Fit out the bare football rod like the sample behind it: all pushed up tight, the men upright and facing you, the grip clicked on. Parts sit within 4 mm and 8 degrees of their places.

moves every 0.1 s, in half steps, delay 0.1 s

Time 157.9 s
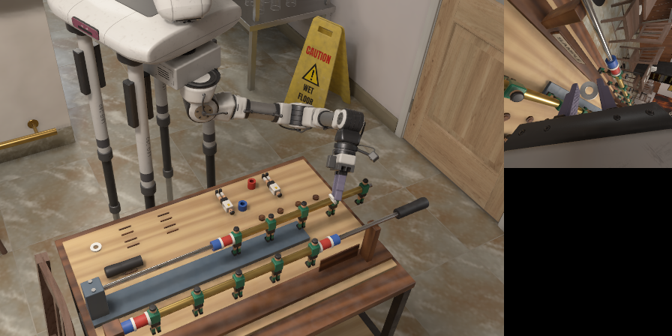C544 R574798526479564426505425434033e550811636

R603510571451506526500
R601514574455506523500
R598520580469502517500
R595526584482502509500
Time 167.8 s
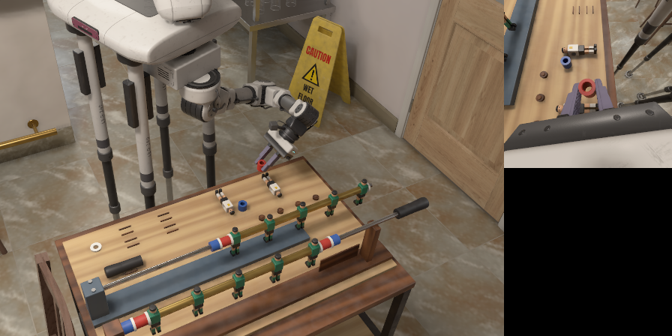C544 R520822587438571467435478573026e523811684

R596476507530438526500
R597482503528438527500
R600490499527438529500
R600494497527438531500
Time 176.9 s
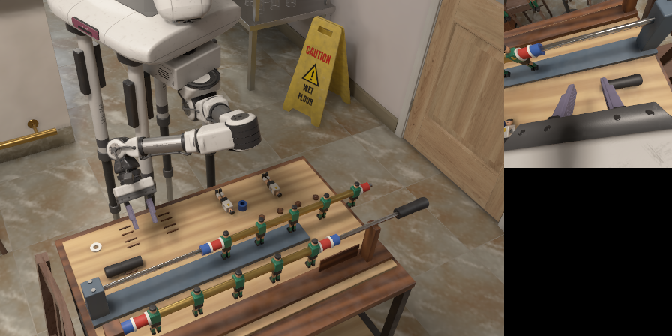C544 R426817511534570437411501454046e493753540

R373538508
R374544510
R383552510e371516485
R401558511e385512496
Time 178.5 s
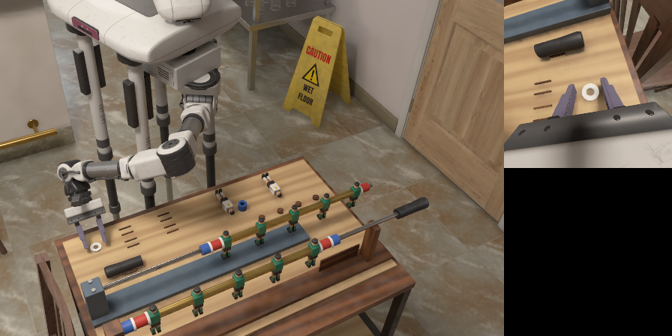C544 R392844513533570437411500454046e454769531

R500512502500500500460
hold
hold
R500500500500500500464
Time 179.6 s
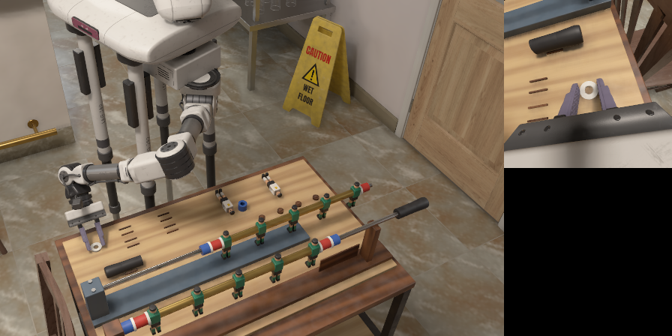C544 R392845513533570437411500454033e454769531

R516438499
R536438500
R569436500
R597436503
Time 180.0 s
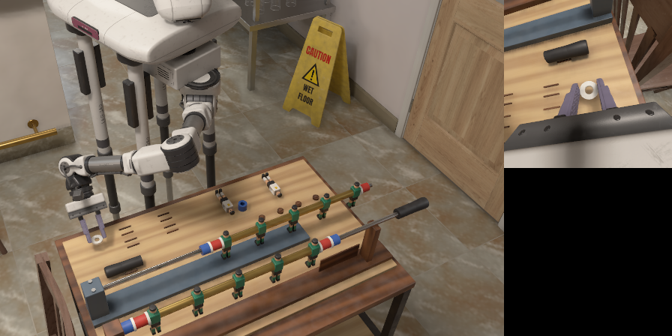C544 R397833513533570437411500454033e463760532

R619438505
R627444508
R630450511
R629456515502500498500
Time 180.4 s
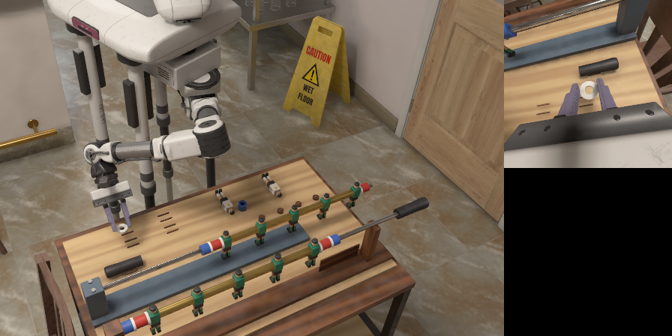C544 R420821515533570437411500454033e489750540

R631462517504498499500e645498564
R633464519508498499500e649510579
R634468521514496500500e643508598
R634470523520496500500
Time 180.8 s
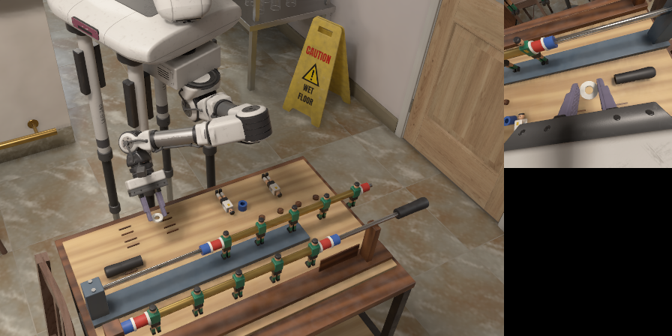C544 R447814518533573440411502454033e519749556

R633476529527494499500
R635478532531494499500
R634480534535492500500
R634482536534492502500
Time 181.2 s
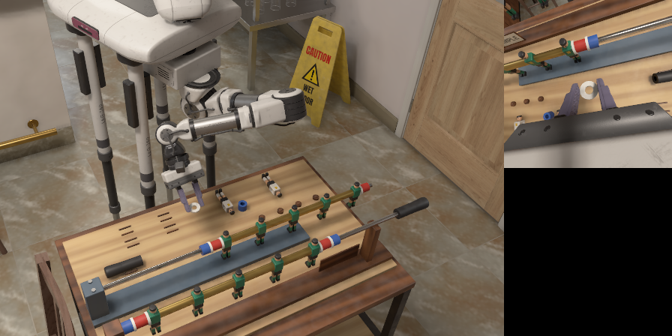C544 R474809525535583456413512452033e541751582

R634484538532494504500e553514629
R633486540528496505500
R633486540523496506500
R629488539519496507500
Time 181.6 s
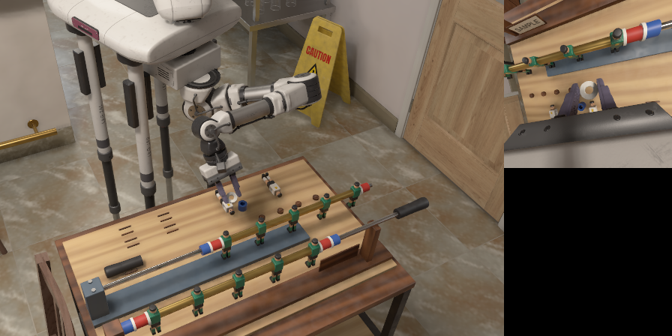C544 R501805532534591477415519452033e550756608

R617492537508486510500
R602494532500470514500
R579496524489450514500
R560498519485436516500
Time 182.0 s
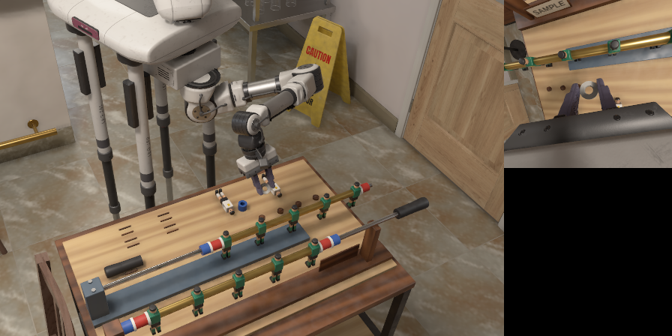C544 R524804539528595486421514441033e552762627

R548500515481430517500e499516540
R544500514481428517500e500520535
R544498514481428517500
R544498514481428517500
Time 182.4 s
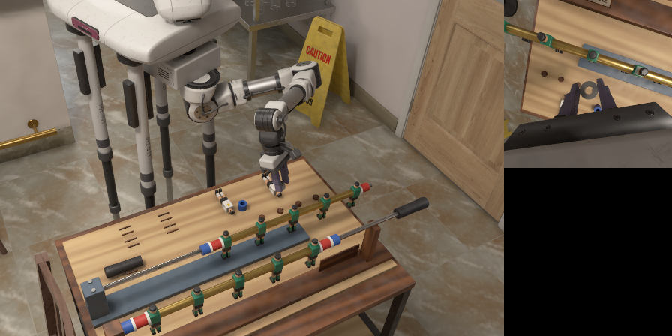C544 R534804542524596486458497409033e552765635

R546500516480430519500
R553502520482434521500
R581502526481456525500
R606502533479480527500
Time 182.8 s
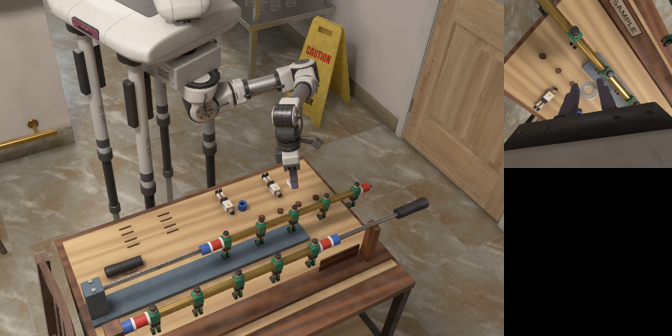C544 R544804546518597483506482402033e551770644

R621504539475498528500
R623506542470504529500
R621506541464506530500e485590542
R619508541460506534500e488586522
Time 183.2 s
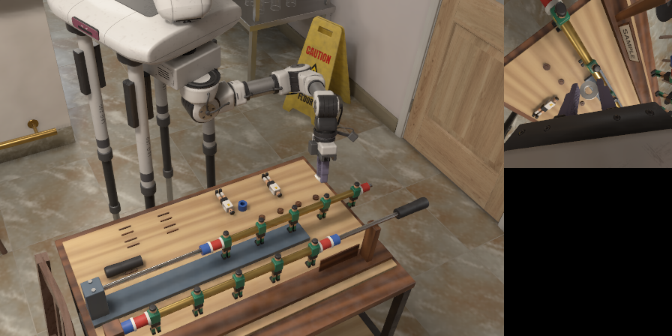C544 R568804553498594465514466407033e548786656

R618512543457506535500e491584503
R616514543455506535500e499568484
R616516545456504533500
R614520546458504529500
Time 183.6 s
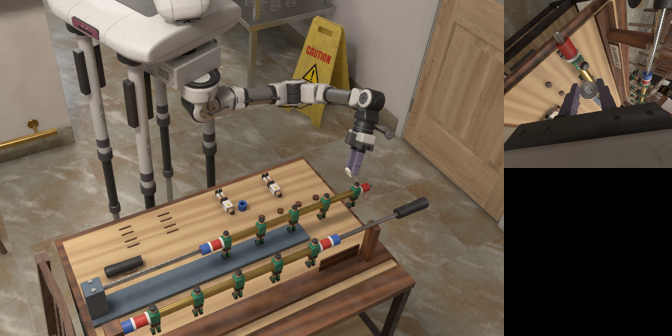C544 R592806562474576440521444420033e548800654

R604526545468502523500
R595532539477502516500
R576534530484502511500
R557540520489500506500
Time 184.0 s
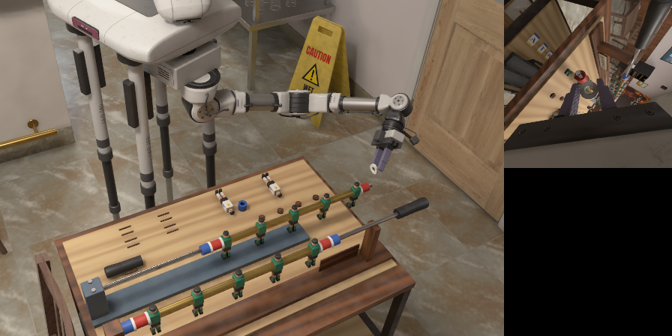C544 R613812571462556426530432433033e552799641

R524544500495500503500
R488542476498500502500
R460534461
R454522460
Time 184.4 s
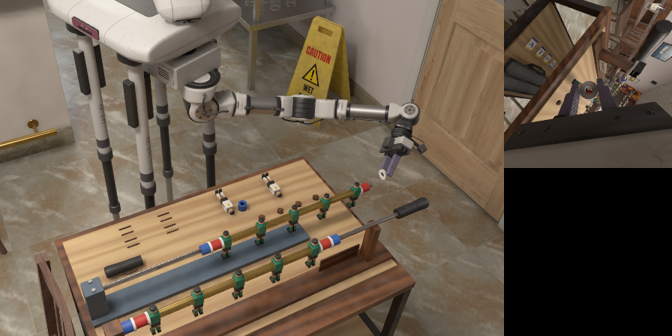C544 R616820569460551424532430436033e551804639

R466510472
R482504485
hold
hold
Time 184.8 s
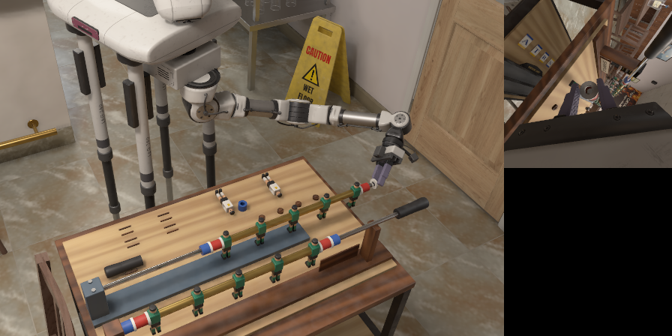C544 R610823565460551424532430436033e550808642

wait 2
R498500498
R495502495
R491502494
R491500494
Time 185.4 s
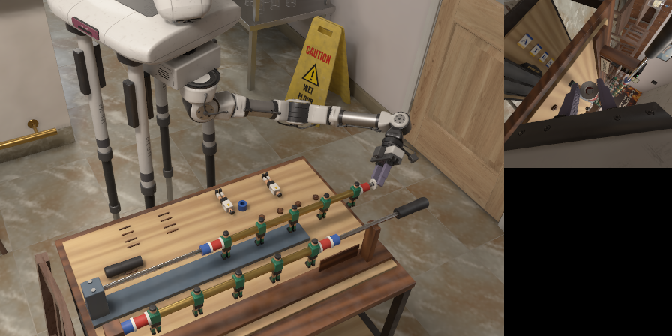C544 R609823564460551424532430436033e549809643

R490500496
R490500496
R490500496
R493500495
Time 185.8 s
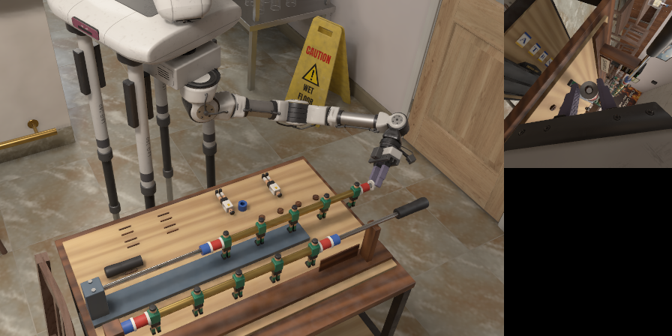C544 R607823563460551424532430436033e549810644

R496500497
hold
hold
R489500494
R480500488500500500514
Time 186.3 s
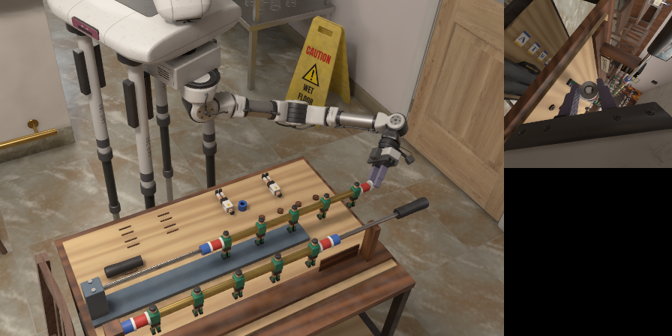C544 R606823563460551424532430436033e548811645

R479500490
R489502494
hold
hold
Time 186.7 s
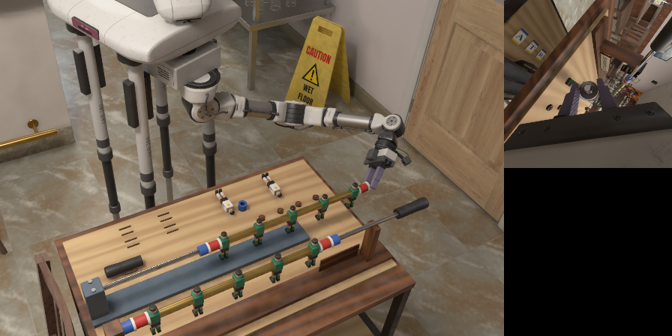C544 R603823561460551424532430436046e547813646

hold
hold
R500498500
hold
